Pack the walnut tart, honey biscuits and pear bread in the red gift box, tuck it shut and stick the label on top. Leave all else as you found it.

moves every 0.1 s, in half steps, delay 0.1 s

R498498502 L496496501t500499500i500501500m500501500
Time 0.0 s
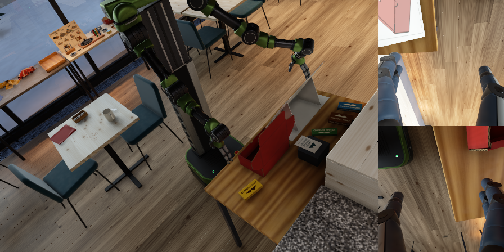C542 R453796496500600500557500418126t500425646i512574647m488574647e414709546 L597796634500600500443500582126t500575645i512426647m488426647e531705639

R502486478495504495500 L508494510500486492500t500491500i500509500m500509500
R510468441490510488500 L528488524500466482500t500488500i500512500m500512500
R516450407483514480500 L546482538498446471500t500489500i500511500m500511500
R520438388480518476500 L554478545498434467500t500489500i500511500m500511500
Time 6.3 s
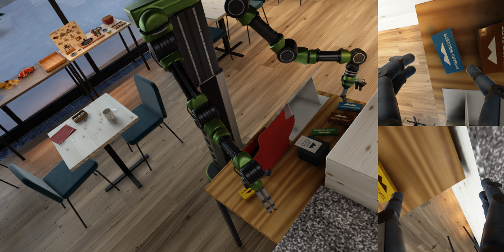C542 R496780408519596480536474410126t500425646i512574647m488574647e453702479 L645793551519598507418520446087t500553645i512449646m488449646e569713581

L384528387479428533500
L412524419485444526500
hold
hold
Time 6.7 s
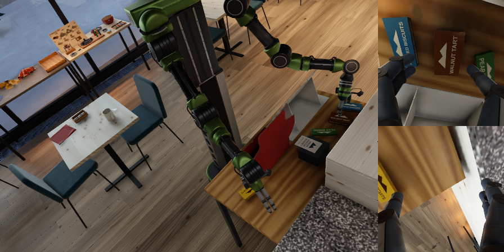C542 R496780408519596480536474410126t500425646i512574647m488574647e453702479 L628798535502600501440502420087t500553645i512449646m488449646e560718579

hold
hold
L498498502
R498498502 L498502502
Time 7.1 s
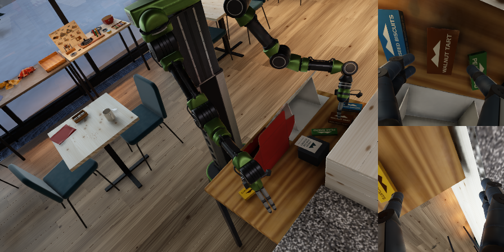C542 R496780408519596480536474410126t500425646i512574647m488574647e453702479 L627798533500600500443500418087t500553645i512449646m488449646e559718579

L496526501
L496554499
L498572500
L498576500
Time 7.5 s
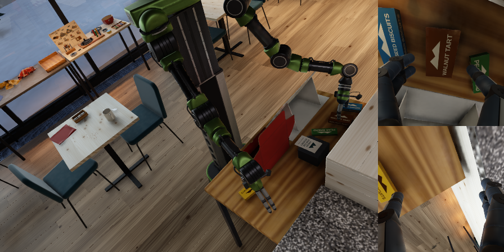C542 R495780408519596480536474410126t500425646i512574647m488574647e453702479 L626801533500600500443500418087t500553645i512449646m488449646e560718578

L498568502
L498558502t500496500i500505500m500505500
L498538502t500488500i500513500m500513500
L495522503t500488500
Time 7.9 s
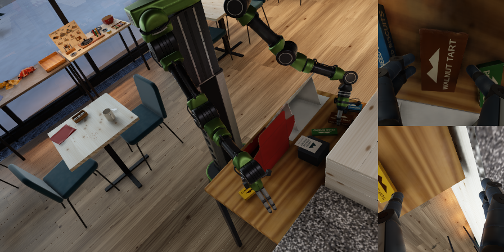C542 R496780408519596480536474410126t500425646i512574647m488574647e453702479 L627814533500600500443500418084t500551645i512451646m488451646e567713575

L495508503t500488500i500512500m500512500
Lt500498500i500501500m500501500
Lt500495500i500504500m500504500
Lt500488498i500509499m500509499
Lt500484498i500512499m500512499
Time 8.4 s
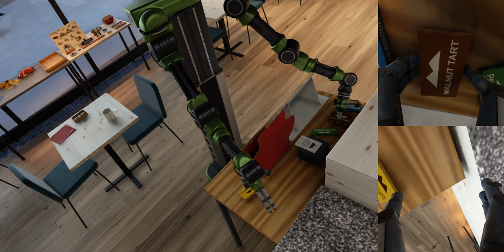C542 R496780408519596480536474410126t500425646i512574647m488574647e453702479 L627816533500600500443500418064t500541645i512460646m488460646e570711574

hold
Lt500483497i500515498m500515498
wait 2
L496474497
L492450490501500504500
L479418473504500509500
L462398456509500516500
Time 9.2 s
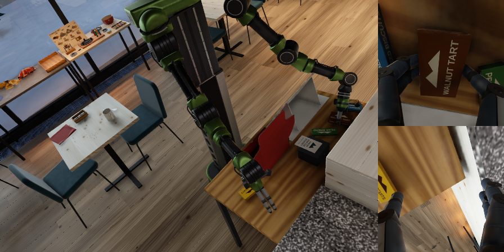C542 R496780408519596480536474410126t500425646i512574647m488574647e453702479 L626814533499600500443500418063t500540645i512461646m488461646e568713575

L439388437510502522500
L420386421509504524500
L407388414506508524500
L399390411504510521500
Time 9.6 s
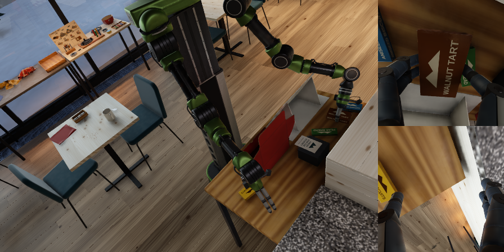C542 R496780408519596480536474410126t500425646i512574647m488574647e453702479 L619798525490599504443498418063t500540645i512461646m488461646e561716574

L397390412502512519500
L395388414501512515500
L397386414498514512500
L398382417495514507500
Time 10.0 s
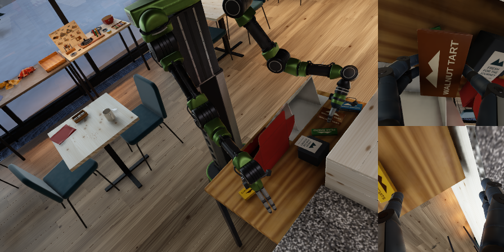C542 R496780408519596480536474410126t500425646i512574647m488574647e453702479 L604781511481598507439494421063t500540645i512461646m488461646e554718570

L398382419491516504500
L399380423489516502500
L396378427488516500500
L395378430486516499500
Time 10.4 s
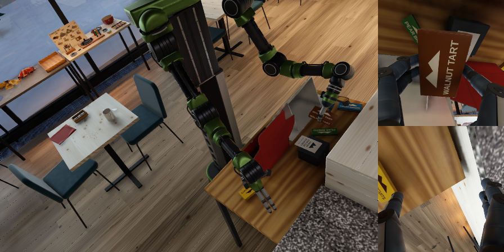C542 R496780408519596480536474410126t500425646i512574647m488574647e453702479 L588764498479598506433490427063t500540645i512461646m488461646e548720567

L390378436482518497500
L387380441480518496500
L379384452480520496500
L371390460480520498500
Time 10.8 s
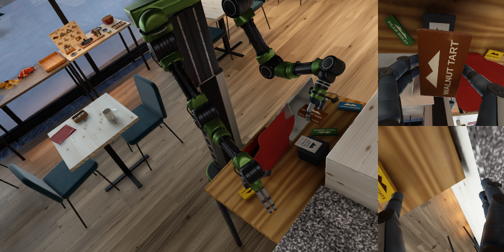C542 R496780408519596480536474410126t500425646i512574647m488574647e453702479 L575748488481598501427486433063t500540645i512461646m488461646e544720563

L360402476480524498500
L351418491482526500500
L342438507485530503500
L337458523489532504500
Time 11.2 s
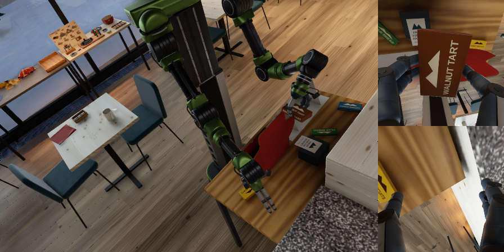C542 R495780408519596480536474410126t500425646i512574647m488574647e453702479 L555731482483598492420481443063t500540645i512461646m488461646e537721562

L334478537493534505500
L334494545495536505500
L341516554498532508500
L350540560504526509500
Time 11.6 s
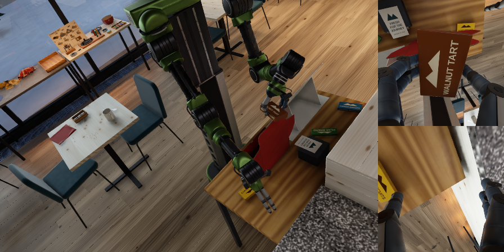C542 R495780408519596480536474410126t500425646i512574647m488574647e453702479 L527725486480597490411477461063t500540645i512461646m488461646e529724565

L368574562511516506500
L386602559516504503500
L412630552517494497500
L434648544516484493500
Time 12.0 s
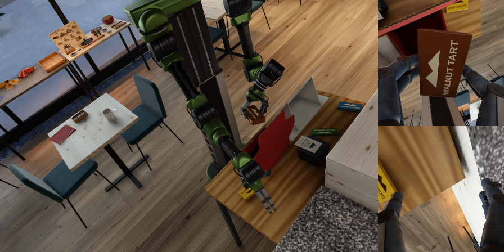C542 R495780408519596480536474410126t500425646i512574647m488574647e453702479 L505734494476597496408476469063t500540645i512461646m488461646e521727576

L460660535513476486500
L480666529508468479500
L507666518501462474500
L529666508496456469500
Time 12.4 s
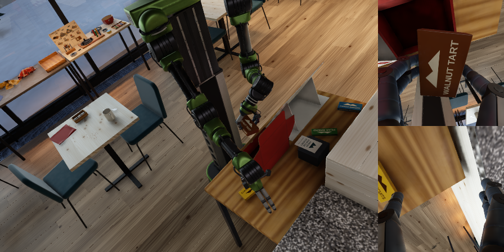C542 R495780408519596480536474410126t500425646i512574647m488574647e453702479 L497757500481598502411484458063t500540645i512461646m488461646e518729589

L553658498489450463500
L567646491485450462500
L559604491485462471500
L538558495489478482500
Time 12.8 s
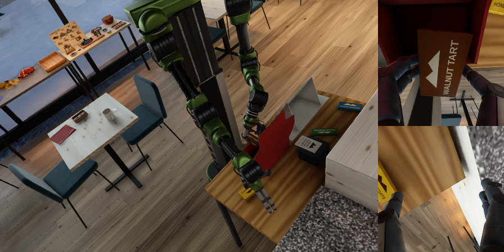C542 R495780408519596480536474410126t500425646i512574647m488574647e453702479 L503782500499600497422497438063t500540645i512461646m488461646e518729599

hold
hold
L502500500
hold
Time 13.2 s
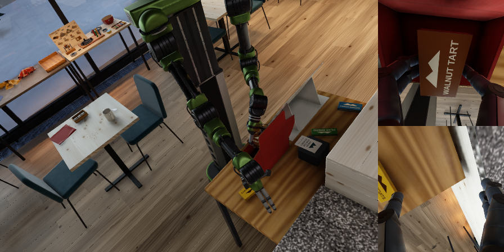C542 R495780408519596480536474410126t500425646i512574647m488574647e453702479 L508789499507600493428500431063t500540645i512461646m488461646e518729602

hold
hold
L502498502
L504500501
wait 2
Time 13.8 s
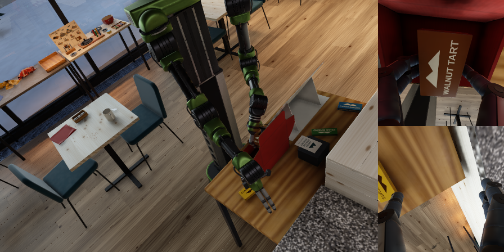C542 R495780408519596480536474410126t500425646i512574647m488574647e453702479 L508790499507599493428500431063t500540645i512461646m488461646e518729602

L500498502
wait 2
L507520497
L512546492
L514574491
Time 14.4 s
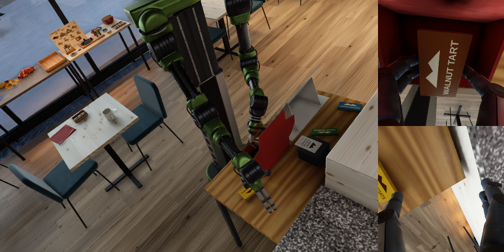C542 R495780408519596480536474410126t500425646i512574647m488574647e453702479 L509791499507599493428500431063t500540645i512461646m488461646e518729602

L509592494
L504596499
L502590502
L500572502
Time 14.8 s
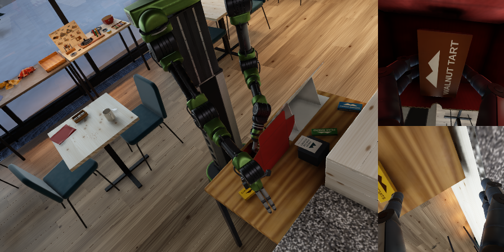C542 R495780408519596480536474410126t500425646i512574647m488574647e453702479 L510803497507600493428500431063t500540645i512461646m488461646e518729598

L499556504t500487499i500511499m500511499
L499536504t500496500i500504500m500504500
L500520502t500501500i500499500m500499500
Lt500502500i500498500m500498500
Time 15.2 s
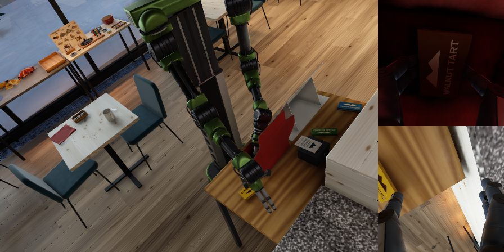C542 R495780408519596480536474410126t500425646i512574647m488574647e453702479 L510814497507599493428500431064t500541645i512460647m488460647e518729596

Lt500503500i500497500m500497500
Lt500504500i500496500m500496500
hold
hold
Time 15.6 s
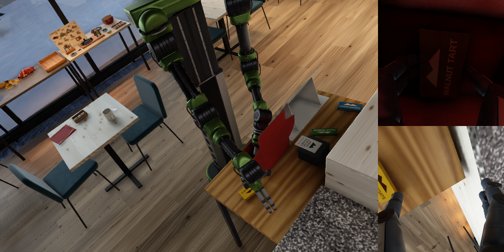C542 R495780408519596480536474410126t500425646i512574647m488574647e453702479 L510814497507599493428500431071t500545645i512457647m488457647e518729595

hold
R470526529501526496500 L493468503498504500500
R442556556503552495500 L483436505496510499500
R414576583505574493500 L465398501489522502500
R405576598506582491500 L449374500485532505500
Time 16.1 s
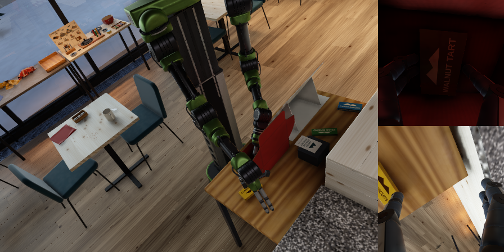C542 R492783410518596479527475407126t500425646i512574647m488574647e450706482 L510811497507599492427500432074t500546645i512455647m488455647e518729597

R406568606506586489500 L438358492478538508500
R413558611508586489500 L436348483475540511500
R431546611509586485500 L444342473471534513500
R450534608512586482500 L456336463469528514500
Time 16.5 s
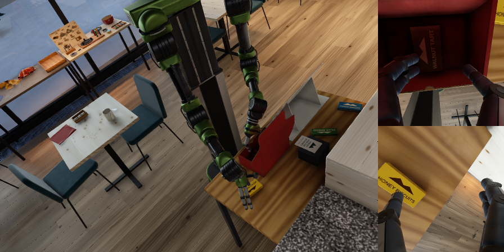C542 R480793423513596475489477403126t500425646i512574647m488574647e437721501 L502794496503598483417493444074t500546645i512455647m488455647e518729602

R474522603511584478500 L470334457467520512500
R495512597509582473500 L478332455465516511500
R522504584507580467500 L489332455464510509500
R543500570503574462500 L499332453462508509500
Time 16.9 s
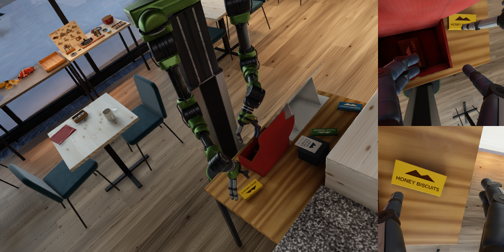C542 R472799441511596475441486421126t500425646i512574647m488574647e429728521 L495766489492593465411478460074t500546645i512455647m488455647e518729601

R540496547500554469500 L516336452459504502500
R525496527 L533344447456500495500
R512498513 L563364439456492485500
R505500505499504496500 L590392434458486477500
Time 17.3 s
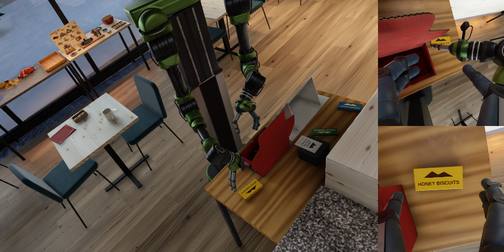C542 R478799449517594472417499444126t500425646i512574647m488574647e424729535 L496740481489584447410468469074t500546645i512455647m488455647e518729597

R502500502 L617440435467478469500
L636486443480472466500
L641536458494468466500
L640572473506468469500
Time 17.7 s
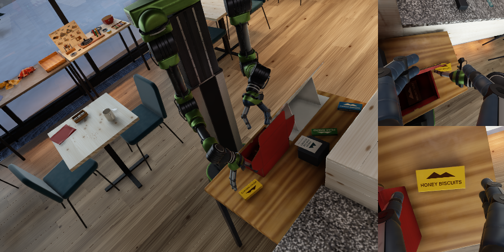C542 R479799450519594471416500446126t500425646i512574647m488574647e424729536 L512728470505573432409474466074t500546645i512455647m488455647e518729592

L630602491516470473500
L616614502521472478500
L582590508517480485500
L547556509
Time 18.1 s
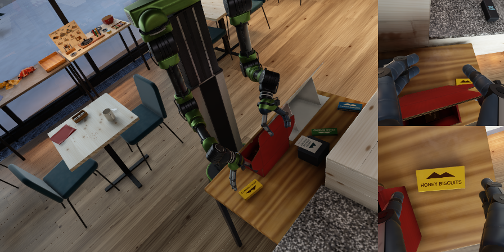C542 R479799450519594471416500446126t500425646i512574647m488574647e424729536 L533740467526574438413490451074t500546645i512455647m488455647e518729590

hold
hold
hold
hold
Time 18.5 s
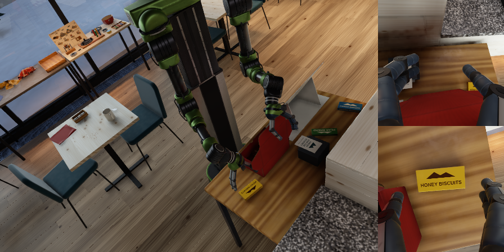C542 R479799450519594471416500445126t500425646i512574647m488574647e424729536 L539747468532576443416495447074t500546645i512455647m488455647e519729591

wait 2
R502500500
hold
R502500500
hold
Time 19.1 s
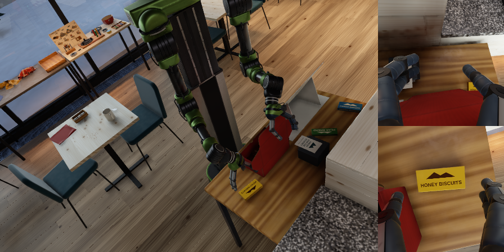C542 R479799450519594471416500445126t500425646i512574647m488574647e424729536 L539748468532576443416495447074t500546645i512455647m488455647e519729591

hold
R505526495
R511552488
R514570482
R514572480
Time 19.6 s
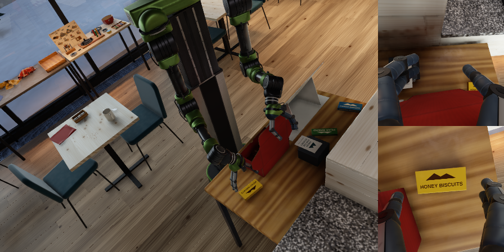C542 R479801449519594471416500446126t500425646i512574647m488574647e425729534 L539748468532576443416495447074t500546645i512455647m488455647e519729591

R512564482
R511554486t500504500i500496500m500496500
R508536491t500512500i500488500m500488500
R505520495
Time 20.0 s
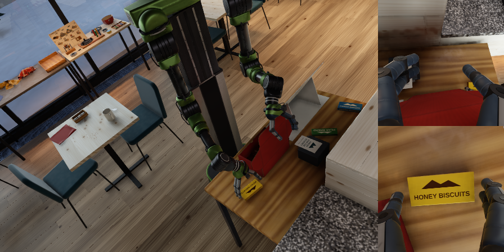C542 R482813446519594471416500445126t500426646i512573647m488573647e427729527 L539748468532576443416495447074t500546645i512455647m488455647e519729591

Rt500505500i500499500m500499500
R500504502t500505503i500497502m500498502
Rt500512504i500491503m500491503
Rt500516505i500486504m500486504
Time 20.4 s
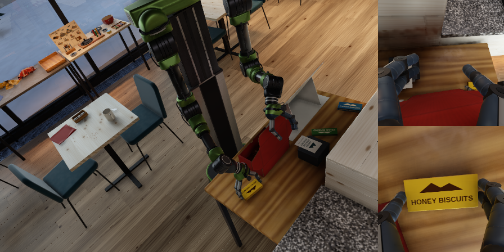C542 R482815445519594471416500445118t500432645i512568647m488568647e428728525 L539748468532576443416495447074t500546645i512455647m488455647e519729591

Rt500516503i500487503
Rt500517503i500486503m500486503
Rm500486502
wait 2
R491480502500500502500
R480460506500500508500
R456436514500502518500
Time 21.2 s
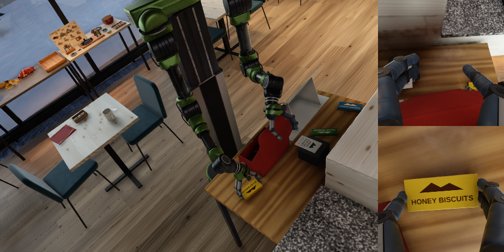C542 R482814445518594471416500445115t500434647i512566648m488566647e428728525 L539748468532576443416495447074t500546645i512455647m488455647e519729591

R433420528500506529500
R428398547502516533500
R438380565502524533500
R474370582501522525500
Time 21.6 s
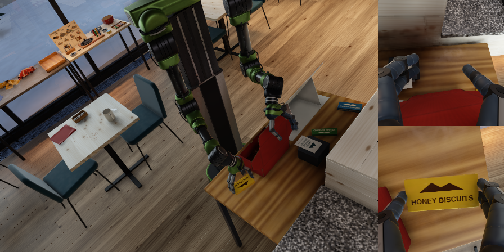C542 R474805448507596471416491447115t500434647i512566648m488566647e425729533 L539748468532576443416495447074t500546645i512455647m488455647e519729591

R510374596499514514500
R550400610500500500500
R578432619500488490500
R597468627501478484500
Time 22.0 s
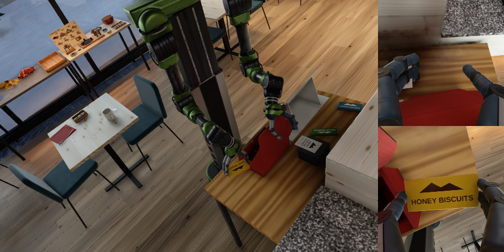C542 R474784463496596471413483454115t500434647i512566648m488566647e419729545 L539748468532576443416495447074t500546645i512455647m488455647e519729591

R605492631502470482500
R609510631500468478500
R611520632501466476500
R606532633503468476500
